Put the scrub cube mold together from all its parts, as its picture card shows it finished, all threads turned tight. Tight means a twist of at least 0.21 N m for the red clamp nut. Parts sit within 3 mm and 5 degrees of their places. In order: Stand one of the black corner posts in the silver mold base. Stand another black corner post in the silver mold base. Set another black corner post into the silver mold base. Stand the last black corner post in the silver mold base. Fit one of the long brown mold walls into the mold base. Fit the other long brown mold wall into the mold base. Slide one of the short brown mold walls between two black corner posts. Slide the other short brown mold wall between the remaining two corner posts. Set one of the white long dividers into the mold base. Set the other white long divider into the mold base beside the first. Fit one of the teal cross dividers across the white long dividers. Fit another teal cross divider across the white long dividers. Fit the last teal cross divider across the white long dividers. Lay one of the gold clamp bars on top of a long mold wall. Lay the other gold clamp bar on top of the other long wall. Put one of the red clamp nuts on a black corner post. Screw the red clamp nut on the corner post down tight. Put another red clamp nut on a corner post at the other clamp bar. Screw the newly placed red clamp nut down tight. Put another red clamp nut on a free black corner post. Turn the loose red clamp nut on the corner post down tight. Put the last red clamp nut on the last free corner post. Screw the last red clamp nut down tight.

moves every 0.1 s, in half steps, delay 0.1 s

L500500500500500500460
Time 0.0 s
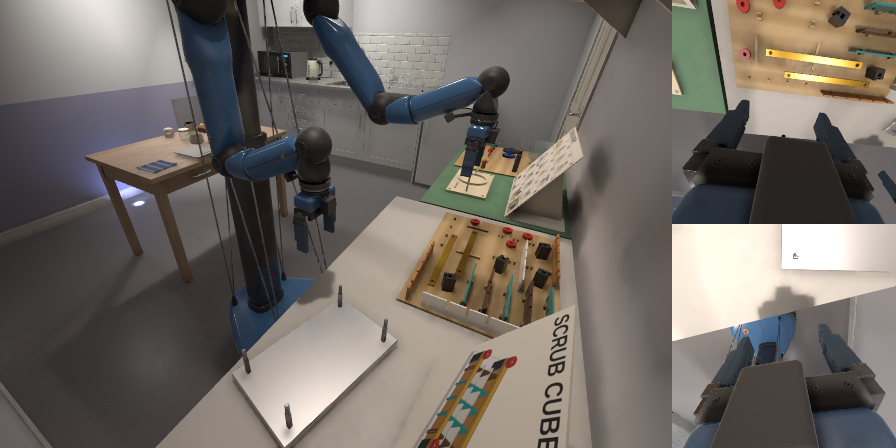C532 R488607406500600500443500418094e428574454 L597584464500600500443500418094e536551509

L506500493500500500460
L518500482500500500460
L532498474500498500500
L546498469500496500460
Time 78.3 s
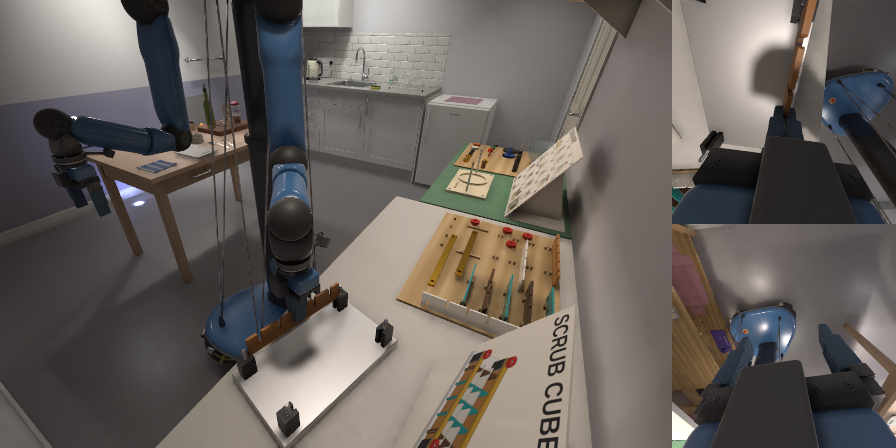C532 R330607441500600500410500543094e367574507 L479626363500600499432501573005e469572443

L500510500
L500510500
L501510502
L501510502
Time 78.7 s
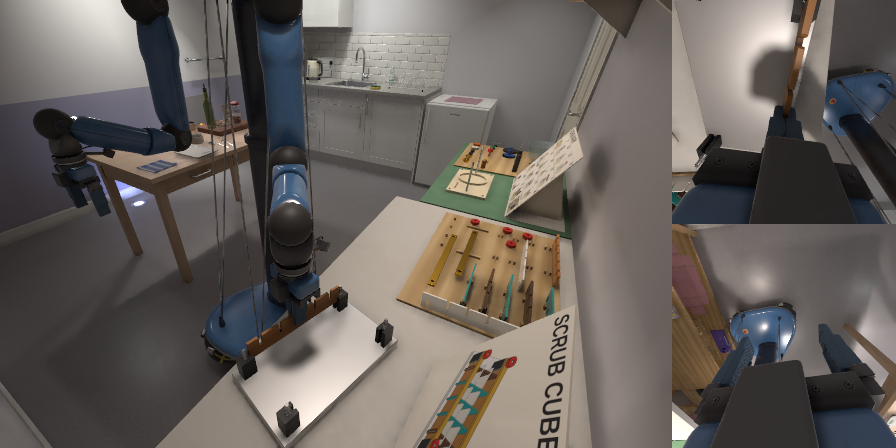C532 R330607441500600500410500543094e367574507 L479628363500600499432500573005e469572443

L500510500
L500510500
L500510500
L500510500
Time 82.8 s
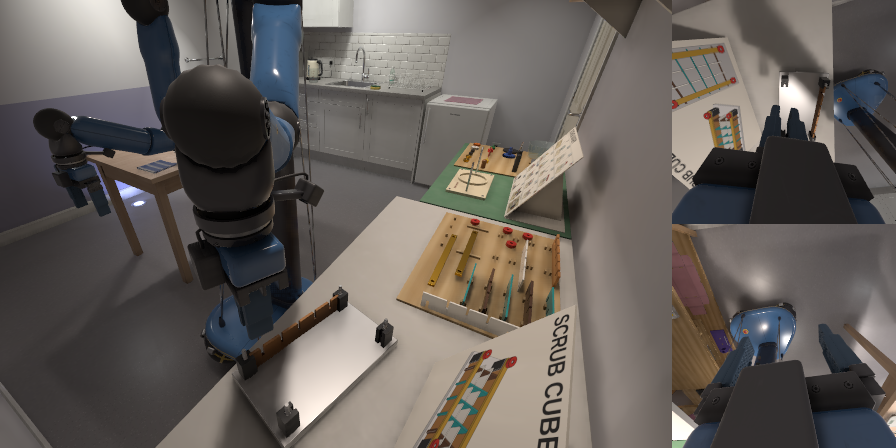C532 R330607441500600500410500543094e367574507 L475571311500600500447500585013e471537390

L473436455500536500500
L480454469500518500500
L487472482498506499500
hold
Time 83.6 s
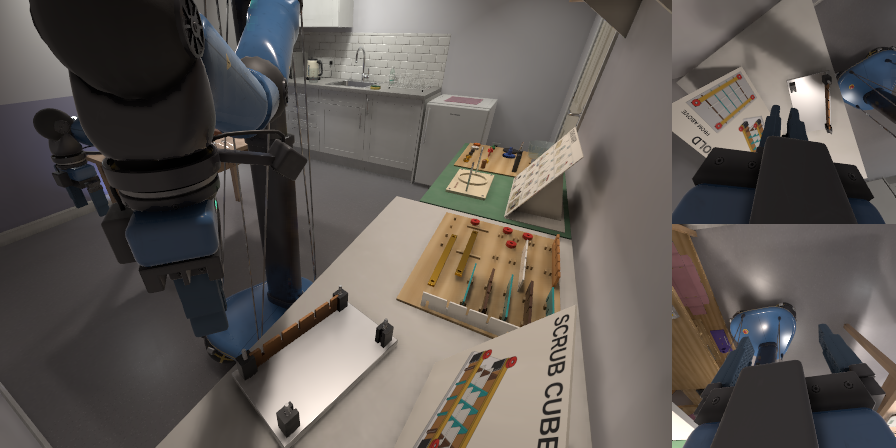C532 R330607441500600500410500543094e367574507 L469558302500600500467500594013e468519380

B490504500
B480507500
B469511501
B460514501
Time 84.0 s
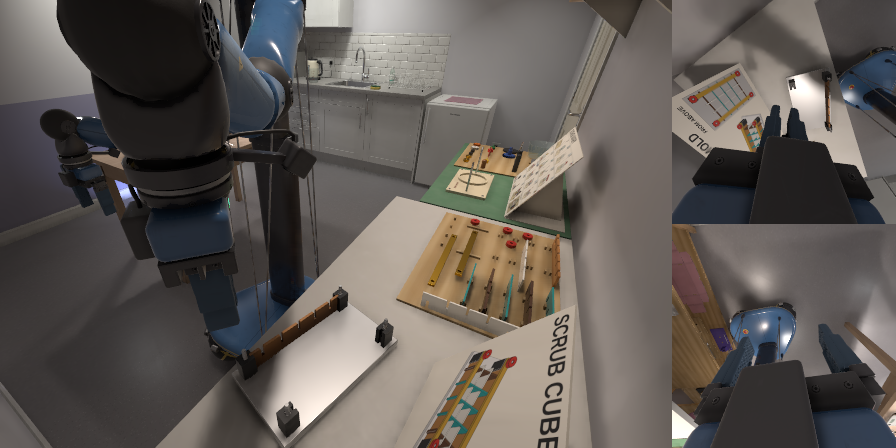C532 R333608445500600500410500543094e370574510 L473558305501600500467500594013e471519383

B453517501
B448519500
B445520501
B443520501
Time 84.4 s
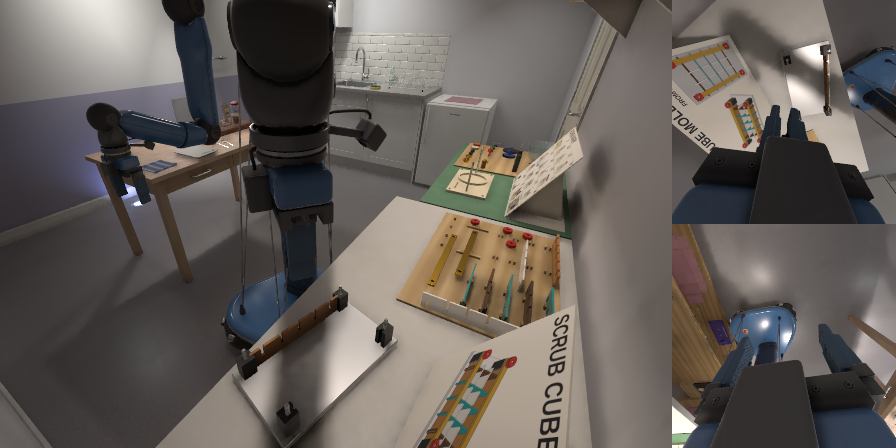C532 R351607462500600500410500543094e386574525 L491558323500600500466501594013e486519398

B444520501
B447519500
B452518500
B458515501
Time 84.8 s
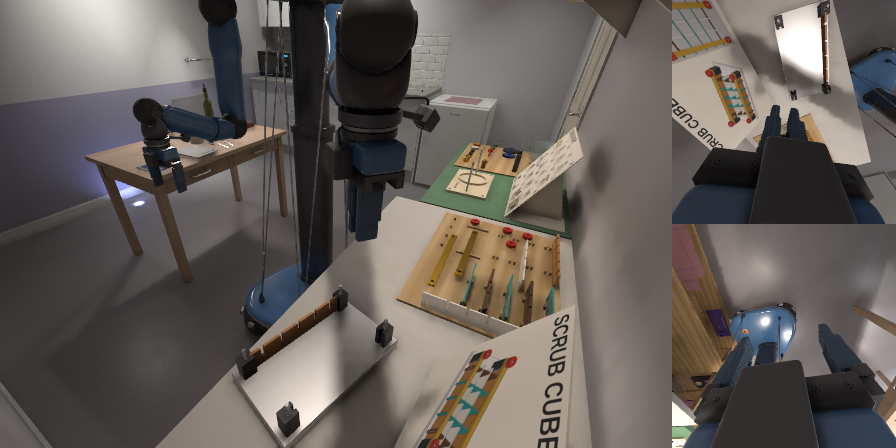C532 R369607480500600500410500543094e404574544 L510558341500600499466501594013e505519417

B465512501
B474509500
B485506500
hold
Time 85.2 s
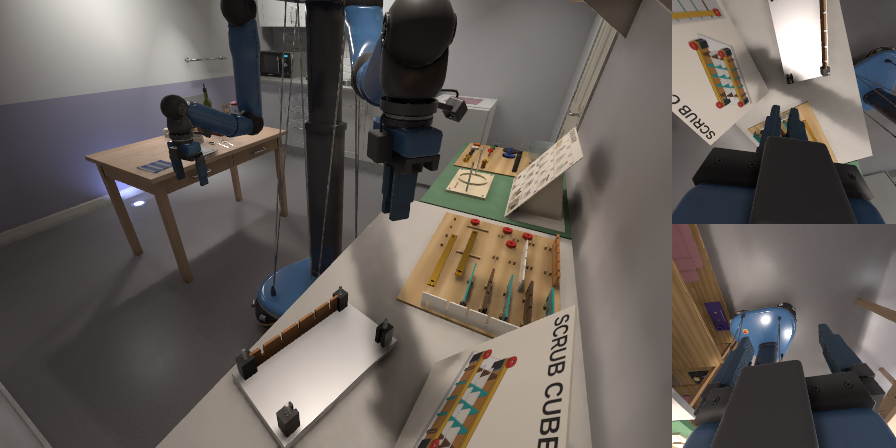C532 R381607491499600499410500543094e416574556 L521557352500600499466501594013e518519429

hold
hold
hold
hold
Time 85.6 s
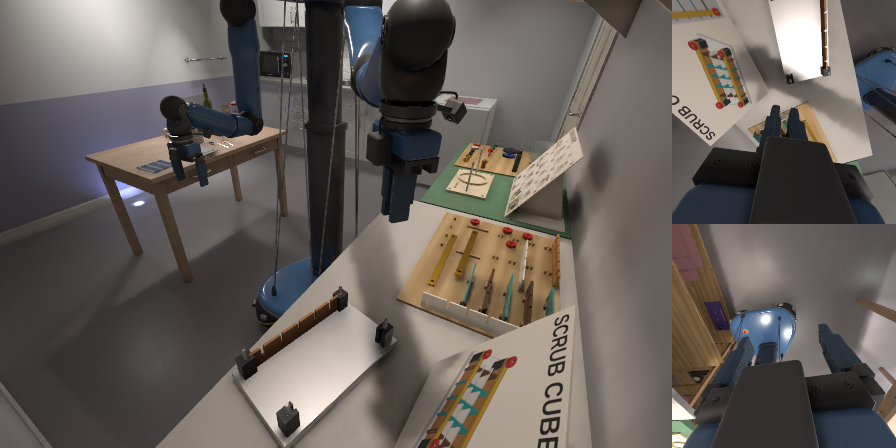C532 R380608490500600500410500543094e417574556 L520558351500600500466500594013e519519429

hold
hold
hold
hold
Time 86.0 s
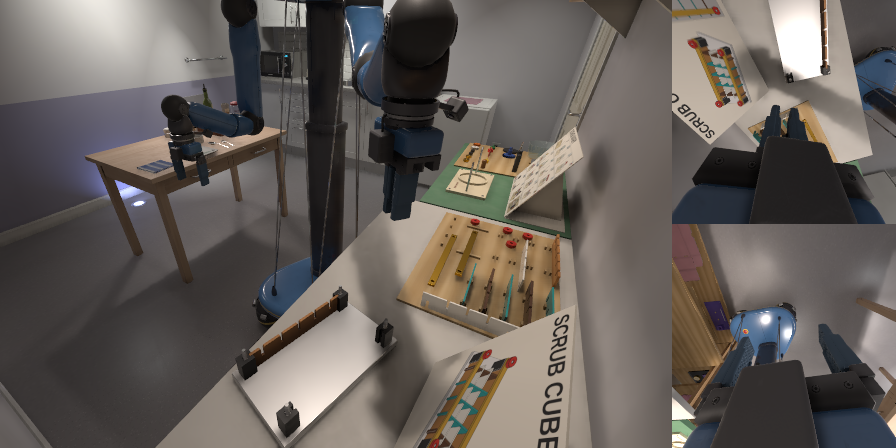C532 R381607491500600500410500543094e417574556 L521557352500600499466501594013e519519429

hold
hold
R501504502 L501504502
R501512502e500514500 L501512502e500514500
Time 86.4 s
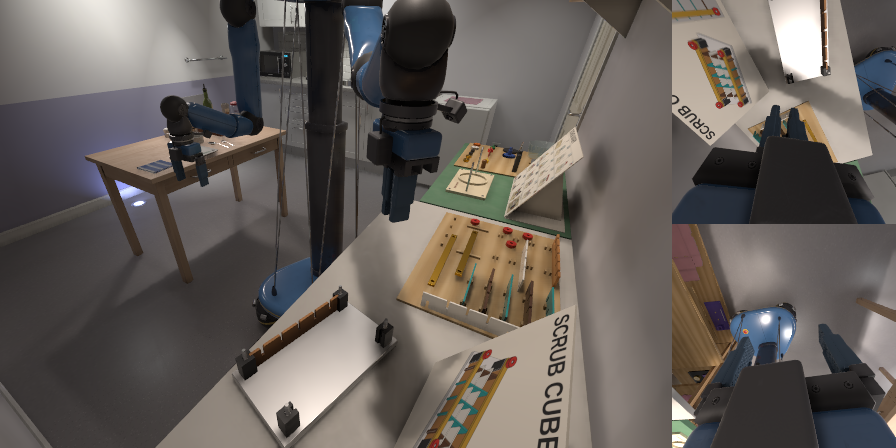C532 R380607490500600500410500543094e417574557 L521558352500600500466500594013e519519429

R502522501e499528498 L502522501e500526500
R500530500e499536498 L500530500e500534500
R498538499e500538500 L498538499e500538500
R498548499e501540502 L498548499e499542502
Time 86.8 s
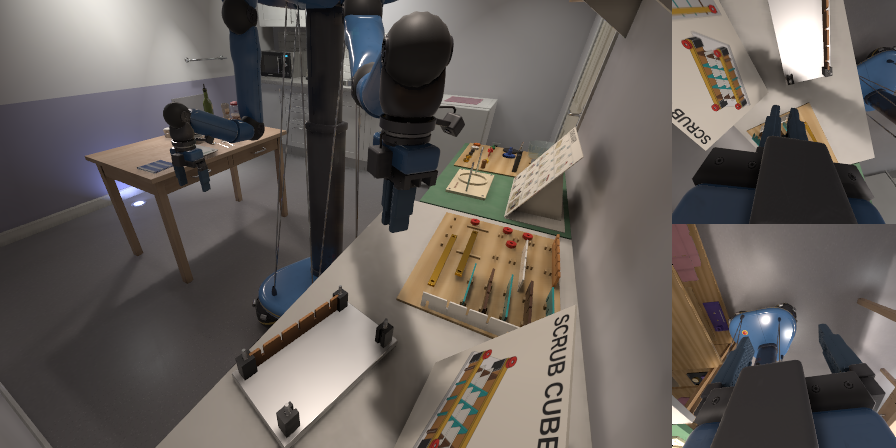C532 R380613490500600500410500543094e417579557 L521564352500600500466501594013e519524430

R500552500e501540502 L500550500e499544502
R502544501e501540502 L502542501e500542500
R502540501e500540500 L502540501e500542500
R500540500e500540500 L500540500e500542500
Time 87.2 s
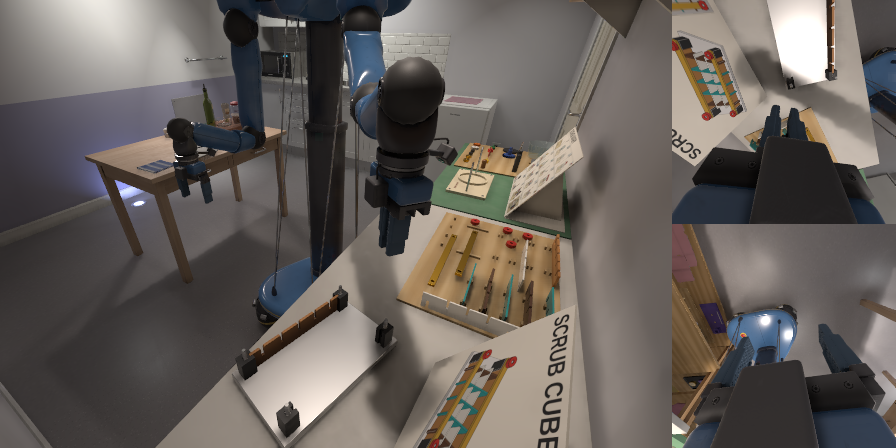C532 R380623490500600500410500543094e418588557 L521573352500600500466500594013e519534430

R500542500e500540500 L500542500e500542500
R500538500e500540500 L500538500e500540500
R500538500e500540500 L500540500e500540500
R500538500e500540500 L499538502e500540500
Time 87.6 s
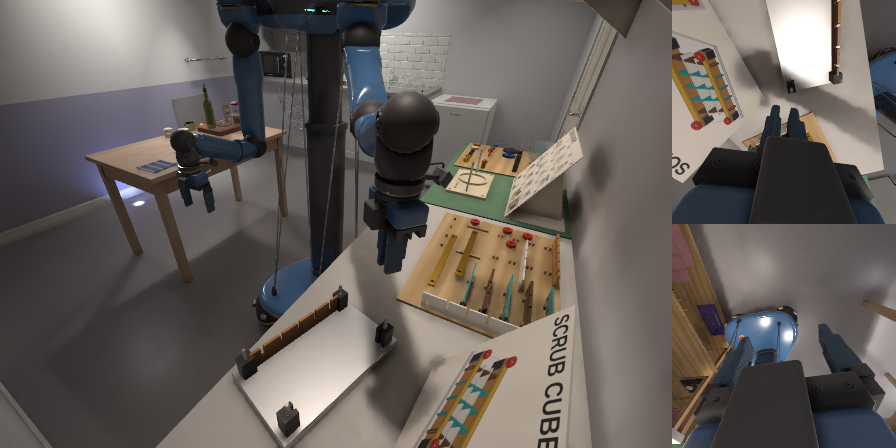C532 R380633490500600500410500543094e418597557 L521584352500600500466500594013e519543430

R499536502e500540500 L499536502e500540500
R499540502e500540500 L500538500e500540500
R500540500e500540500 L500538500e500540500
R500540500e500540500 L500540500e500540500
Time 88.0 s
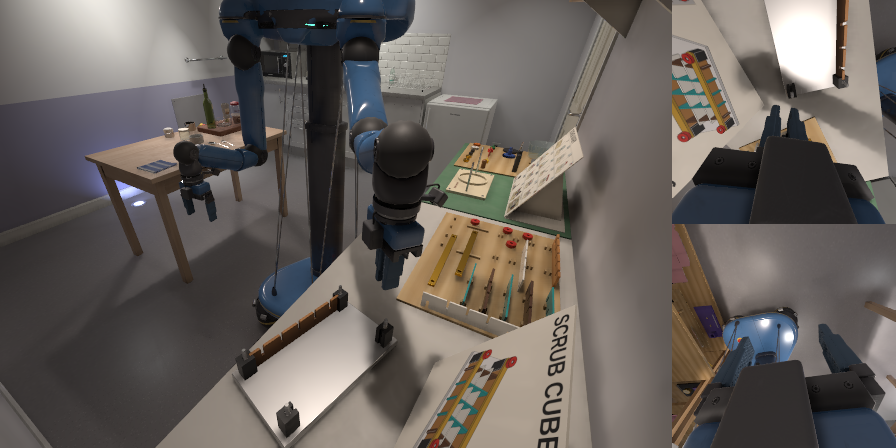C532 R380642490500600500410500543094e418606557 L521592352500600500466501594013e519552430

R500538500e500540500 L500538500e500540500
R500538500e500540500 L500538500e500540500
R500540500e500540500 L500540500e500540500
R500540500e500540500 L500540500e500540500
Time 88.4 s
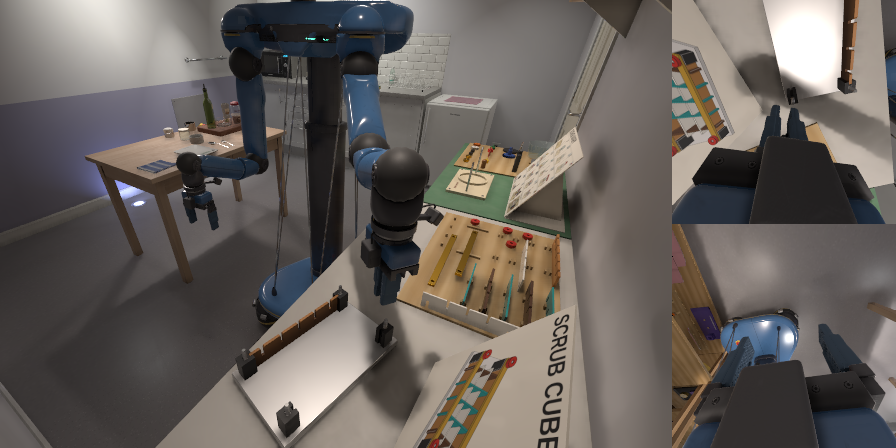C532 R380651490500600500410500543094e418615557 L521601352500600500466501594013e519561430

R500538500e500540500 L499538502e500540500
R500538500e500540500 L499538502e500540500
R500538500e500540500 L500538500e500540500
R500540500e500540500 L502538501e500540500
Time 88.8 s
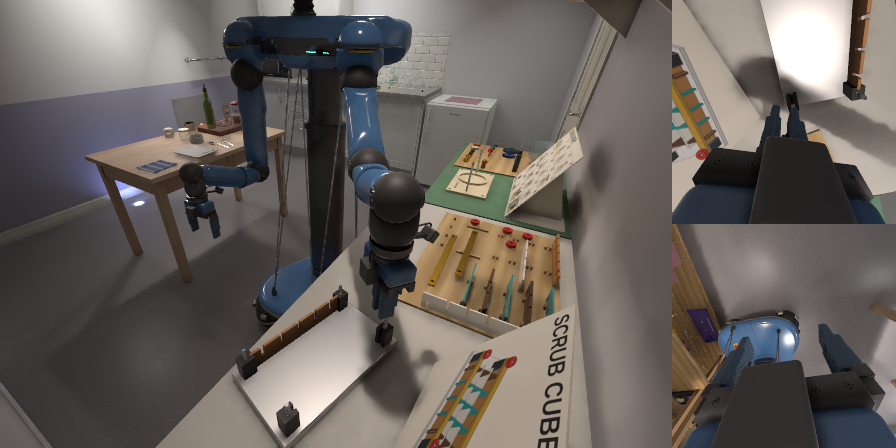C532 R380660490500600500410500543094e418624557 L521610352500600500466500594013e519570430

R500538500e500540500 L502538501e500540500
R499538502e500540500 L500538500e500540500
R499532502e499540498 L500532500e501538498
R500524500e499536498 L500524500e501532498
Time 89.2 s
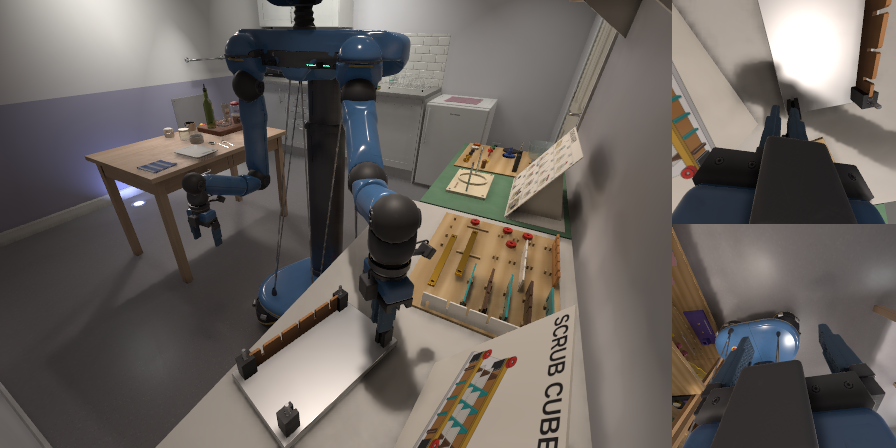C532 R380668490500600500410500543094e418633557 L521619352500600500466500594013e519578430

R500514500e499522498 L500514500e501520498
hold
hold
hold
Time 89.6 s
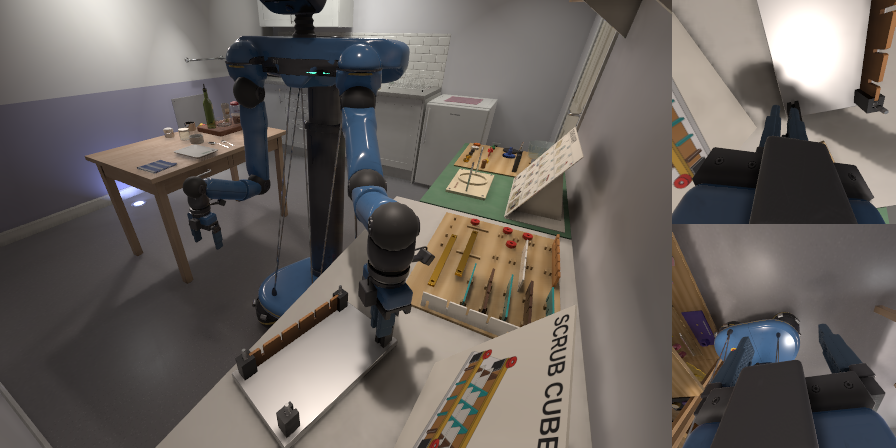C532 R380671490500600500410500543094e417638556 L521621352500600500466501594013e519583429

L499502502
hold
L502502501
L518500503
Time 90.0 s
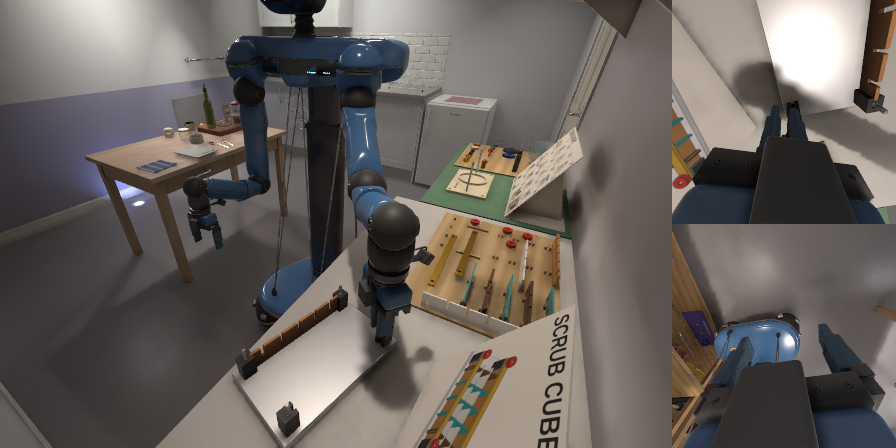C532 R380671490500600500410500543094e417638557 L521621352500600500466500594013e519583430

L536502506500498500500
L561502511500494500500
L583504515500490500500
L596506519500488500500
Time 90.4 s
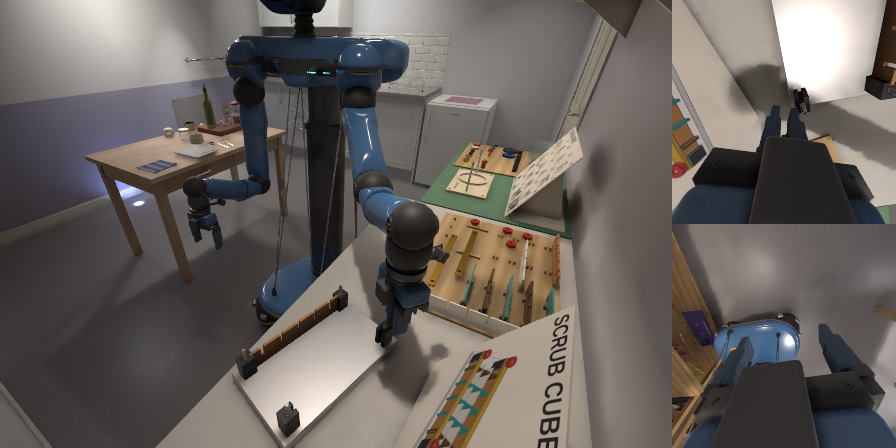C532 R380671490500600500410500543094e417638557 L529622353500600500464500593013e523584430

L600506522500488500500
L601504526500486500500
L601504531500486500500
L599504532500486500500
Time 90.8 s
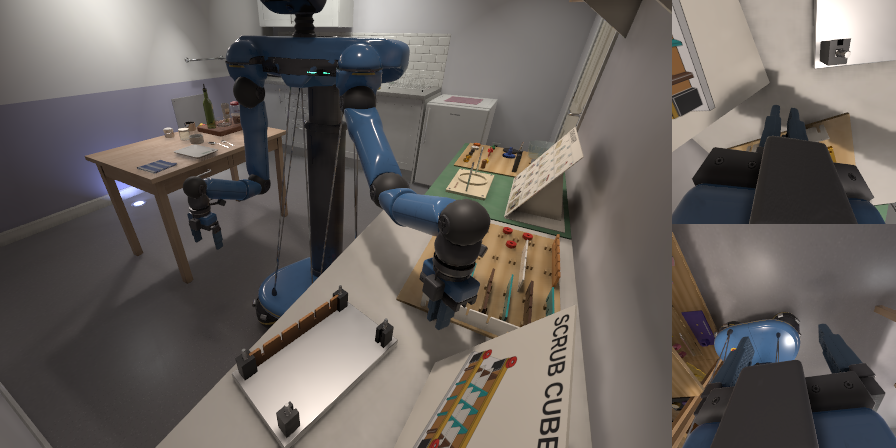C532 R380671490500600500410500543094e417638557 L553623359500600500454500589013e534587433

L598506534500488500500
L598506536500488500500
L597506540500486500500
L594504541501486498500
